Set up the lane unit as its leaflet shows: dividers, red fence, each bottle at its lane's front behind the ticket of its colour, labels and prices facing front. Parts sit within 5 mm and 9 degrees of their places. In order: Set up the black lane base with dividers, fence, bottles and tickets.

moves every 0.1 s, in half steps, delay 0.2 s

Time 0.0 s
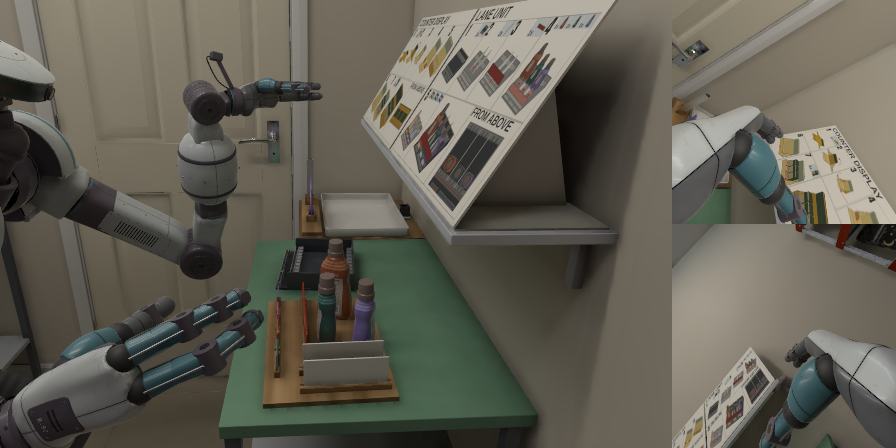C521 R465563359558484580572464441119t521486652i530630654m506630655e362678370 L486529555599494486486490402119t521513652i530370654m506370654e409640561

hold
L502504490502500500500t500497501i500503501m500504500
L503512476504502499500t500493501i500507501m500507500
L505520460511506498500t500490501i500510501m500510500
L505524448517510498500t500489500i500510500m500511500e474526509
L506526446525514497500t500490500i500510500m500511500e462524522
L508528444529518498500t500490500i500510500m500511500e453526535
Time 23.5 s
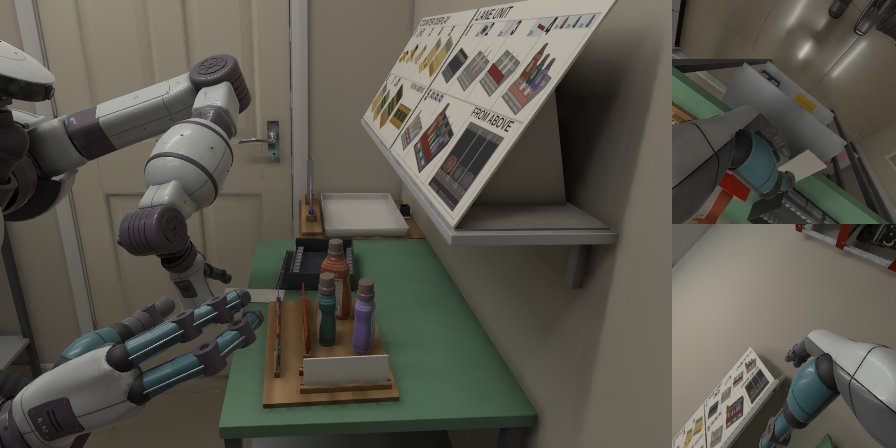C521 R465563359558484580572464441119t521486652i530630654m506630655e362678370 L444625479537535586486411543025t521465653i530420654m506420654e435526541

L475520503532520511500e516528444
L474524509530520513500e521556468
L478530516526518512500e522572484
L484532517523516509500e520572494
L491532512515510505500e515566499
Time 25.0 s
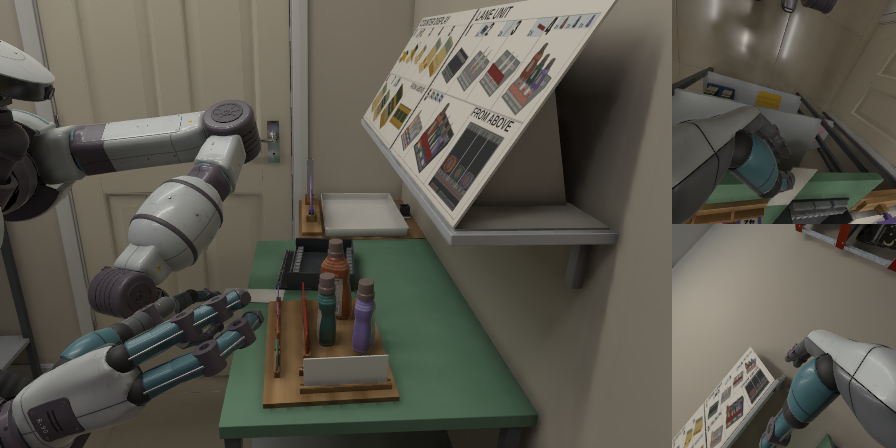C521 R465563359558484580572464441119t521486652i530630654m506630655e362678370 L436636481556509582506400507025t521465653i530420654m506420654e443550527

L519498533500498502500e492476527
L518500531
L515500524
hold
hold
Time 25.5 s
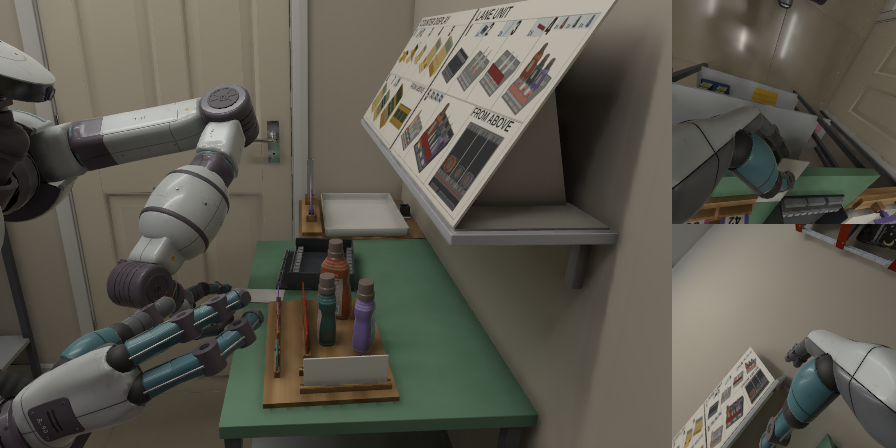C521 R465563359558484580572464441119t521486652i530630654m506630655e362678370 L441636489555509583507400507025t521465653i530420654m506420654e442542531

hold
L500500500
Lt500499500m500501500
Lt500496500i500504500m500504500
hold
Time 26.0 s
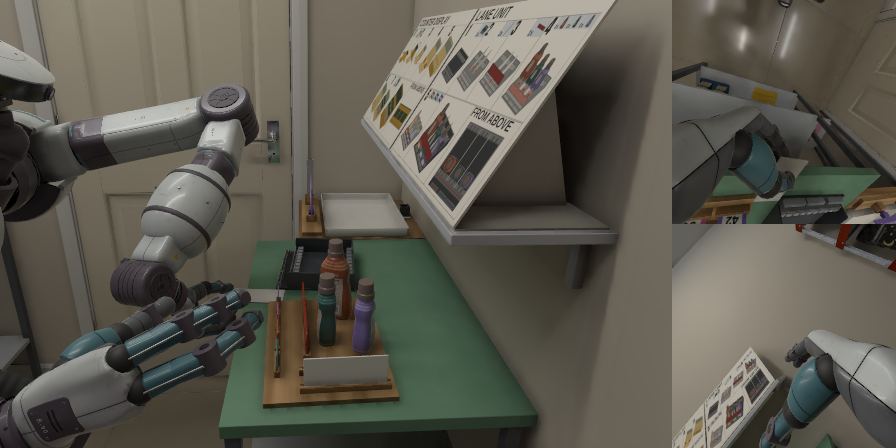C521 R465563359558484580572464441119t521486652i530630654m506630655e362678370 L442636490555509583507400507025t521465653i530420654m506420654e441542533

Lt500496500i500504500m500504500
Lt500496500i500504500m500504500
Lt500496500i500504500m500504500
Lt500496500i500504500m500505500
Lt500496500i500504500m500505500
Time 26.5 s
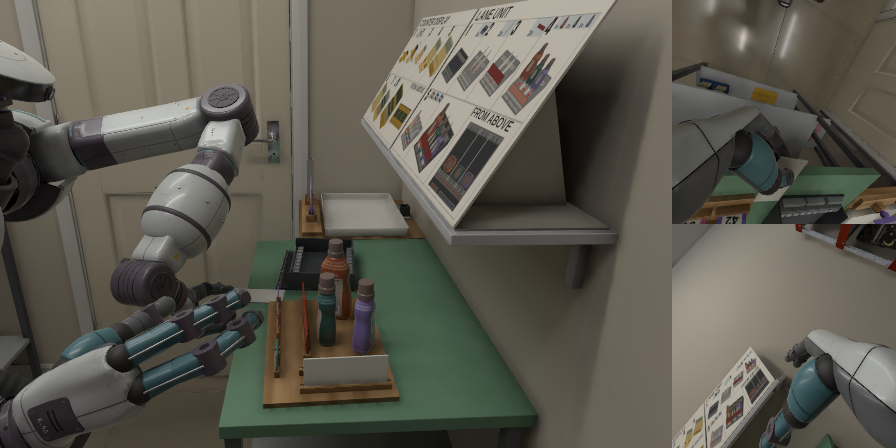C521 R465563359558484580572464441119t521486652i530630654m506630655e362678370 L442636490555509583507400507013t522459653i530426654m506425654e441542533

Lt500496500i500504500m500505500
Lt500496500i500505500m500505500
Lt500496500i500505500m500505500
Lt500498500i500505500
Lt500492497i499504498m500502499
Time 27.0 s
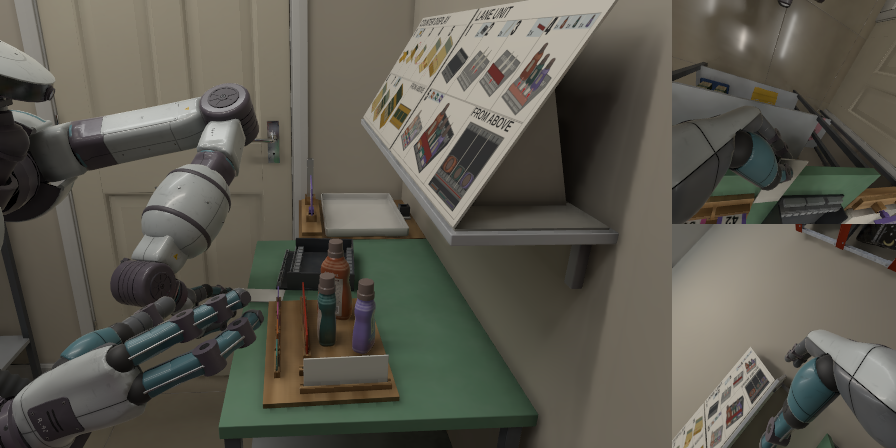C521 R465563359558484580572464441119t521486652i530630654m506630655e362678370 L442636490555509583507400507001t522454653i530432655m506433655e441542533

Lt502483493i499509495m500504497
L500498500t503476491i499512494m500506496
L496488499t503478491
L492474498t502479492i500514494m501507496
L486456499
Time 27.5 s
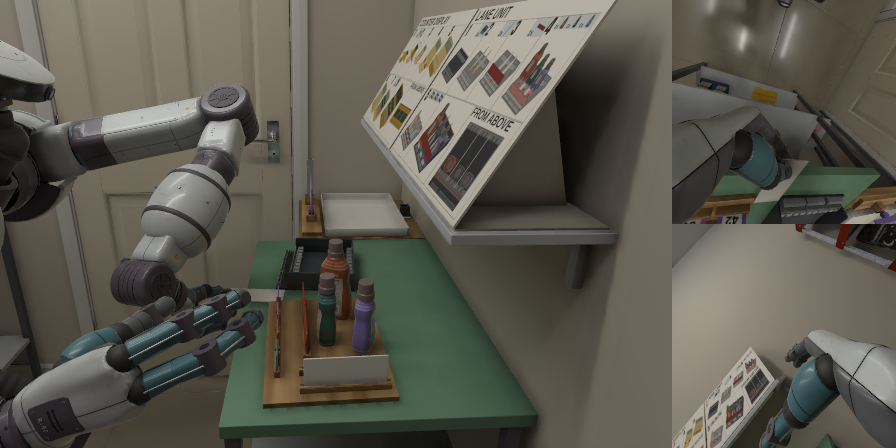C521 R465563359558484580572464441119t521486652i530630654m506630655e362678370 L441636490555509583507400507000t522451652i530433654m505433654e441542533

L486442499498500500500
L498430508488500499500
L513428517476498499500
L525440526467498499500e458456609
L529456527463500500500
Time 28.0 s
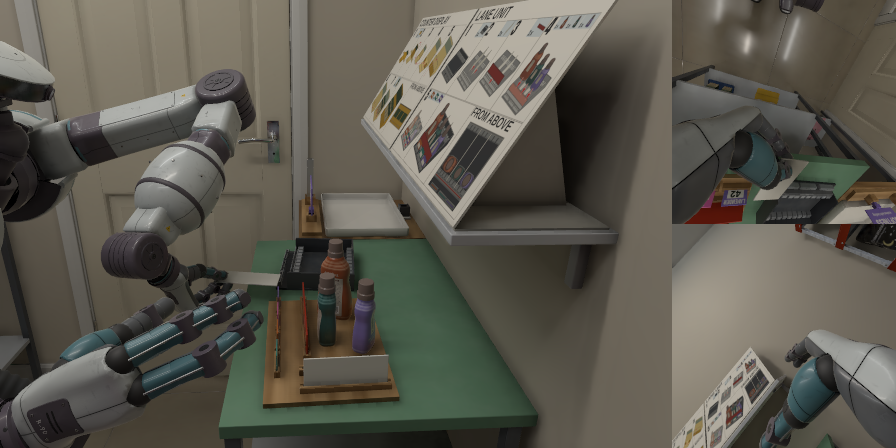C521 R465563359558484580572464441119t521486652i530630654m506630655e362678370 L440622490555514582507401513000t522451652i531434654m506433654e439534538

L531466525463500500500
L532470523463500500500
L534474524461500500500
L533476526461500500500
L533478528461500500500
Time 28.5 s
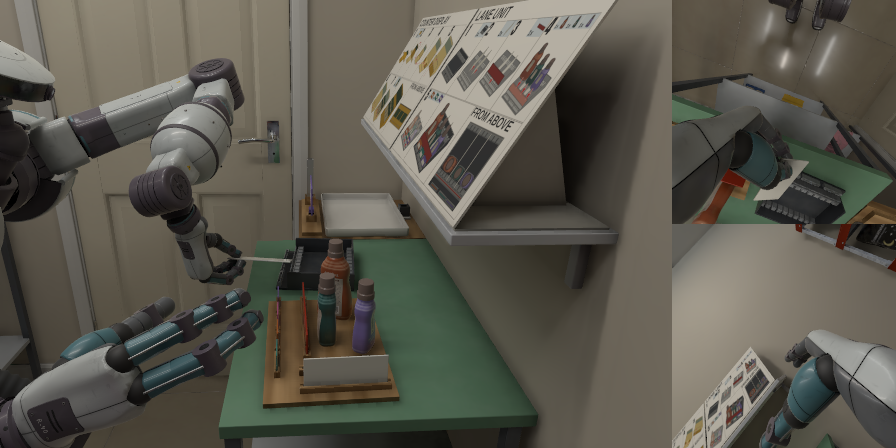C521 R465563359558484580572464441119t521486652i530630654m506630655e362678370 L447613496554540574507410544000t522451652i531434654m506433654e427529567

L533478528463500500500e435526602
L533478526463500500500e434530594
L535480526461500500500e432534585
L535482528461500500500e431540581
L535482528461500500500e430540577
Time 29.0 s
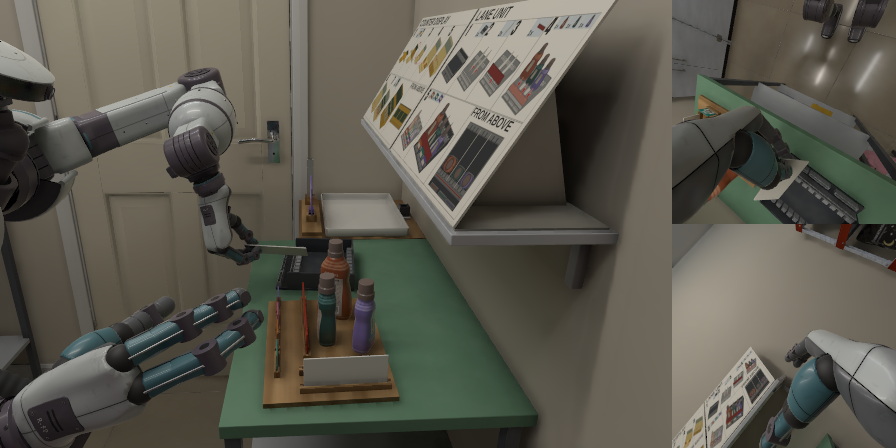C521 R465563359558484580572464441119t521486652i530630654m506630655e362678370 L455609501554563556507430571000t522451652i531434654m506433654e412535594

L535482528461502500500
L535484528461502500500
L536486530461500500500
L536486531461500500500
L536490530461500500500
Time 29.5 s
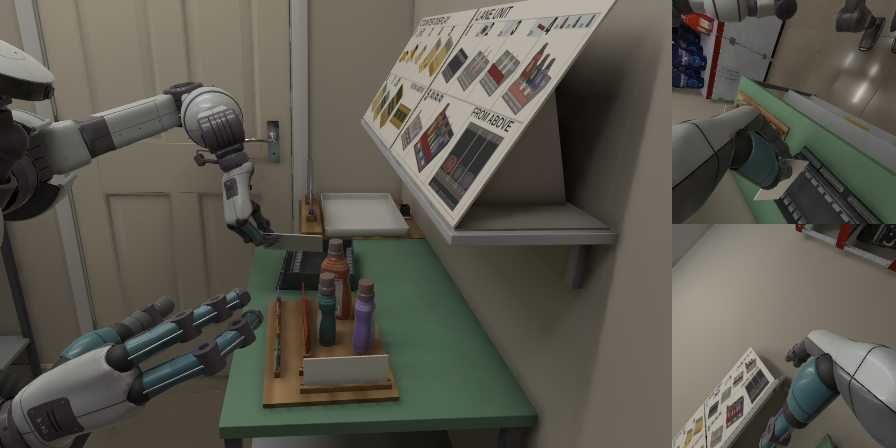C521 R465563359558484580572464441119t521486652i530630654m506630655e361677370 L464605507553579532508458591000t522451652i531434654m506433654e395545612

L537492529461500500500
L537494529463500500500
L539498529465500501500e459540526
L537512529469500499500e467538519
L533524526474500498500e477538511
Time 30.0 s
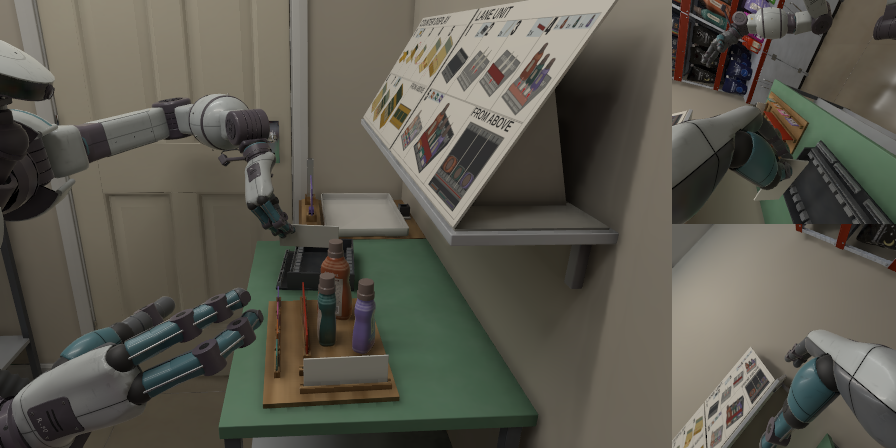C521 R465563359558484580572464441119t521486652i530630654m506630655e361677370 L474602513552585504507490599000t522451652i531434654m506433654e381557623

L521528515484500499500e486530507
L508526508492500500500e490522506
L502520500496500499500e493512505
L502510500
hold
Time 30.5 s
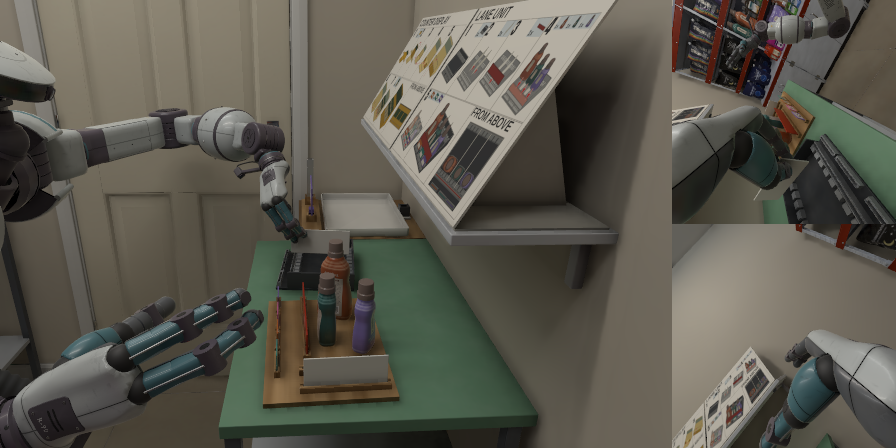C521 R465563359558484580572464441119t521486652i530630654m506630655e362678370 L479608517552585490507507600000t522451652i531434654m506433654e376565626

Lt503480492m500509496
hold
hold
L502512498500498500500
L507524497502496500500
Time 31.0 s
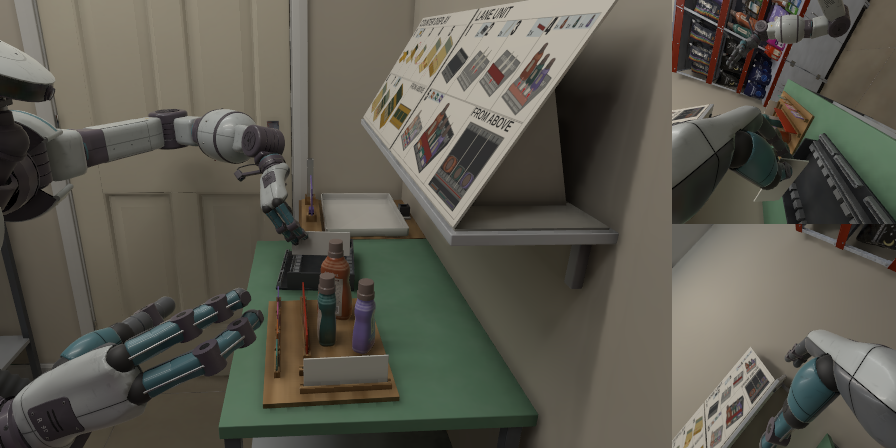C521 R465563359558484580572464441119t521486652i530630654m506630655e362678370 L479609517553585490507507599000t522451652i531434654m505434654e375566626

L509534498
L508532500
L504530501
L504524501
L502522500
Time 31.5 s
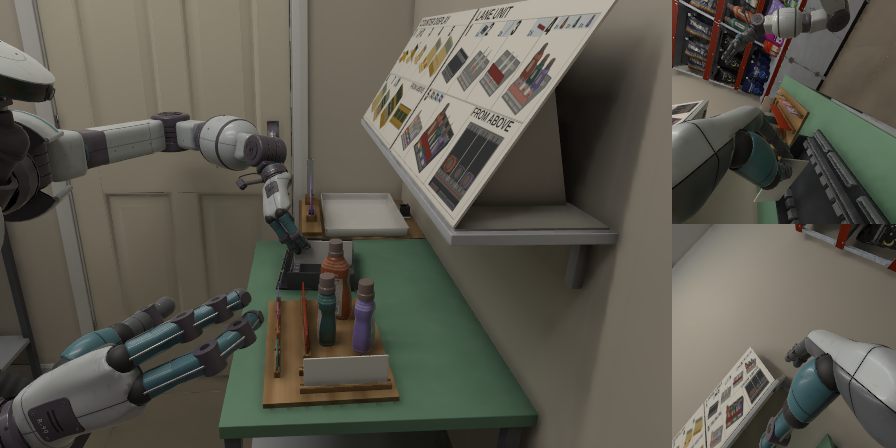C521 R465563359558484580572464441119t521486652i530630654m506630655e362678370 L481615517552585492505506600000t522451652i531434654m505434654e377568625

L500522500
L500522500e500502500
L500522500
L500516500
L500512500
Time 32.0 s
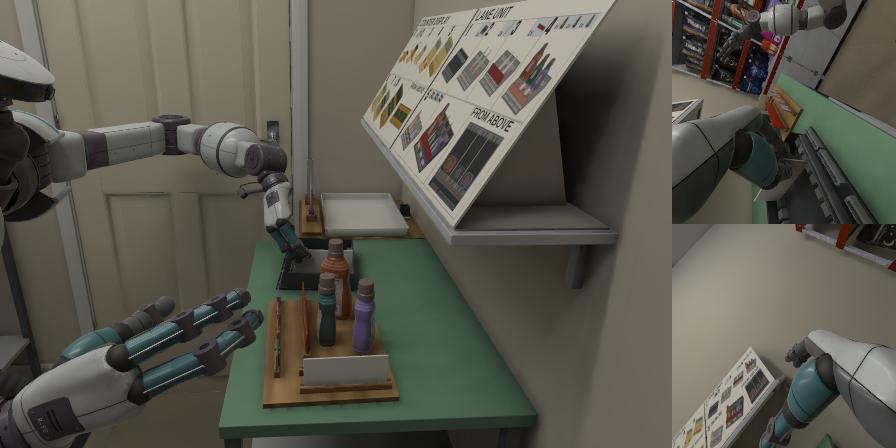C521 R465563359558484580572464441119t521486652i530630654m506630655e362678370 L481621517552585492505506600000t522451652i531434654m505434654e377570625

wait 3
L500500500t501489497i499507498m501504498
Lt500501500i500501500m500501500
Li500499500m500499500
L500500500
Lt500500499i500499500m500499500
